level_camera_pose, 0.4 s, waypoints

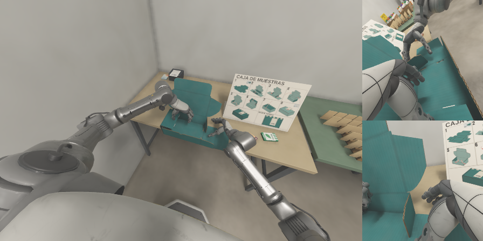R 193 611 465, -66 67 34, 38 -9 92, 102, tips 9 -8 133, 25 111 135, 7 111 135, -12 111 132. L 1 570 494, -7 100 3, -100 -7 5, 79, tips 11 -4 134, 25 -99 136, 6 -99 135, -11 -99 131. Base. Camera 1438, 0 76 65, 100 0 0
R548653366434567534538491592102t500500500i500500500m500500500r500500500 L500642373493600503400493505079t500500500i500500500m500500500r500500500 B500500500

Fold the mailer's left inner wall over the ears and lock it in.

R536656369428557539537484591103 L500643374494600503400493505077t500498500i501500499
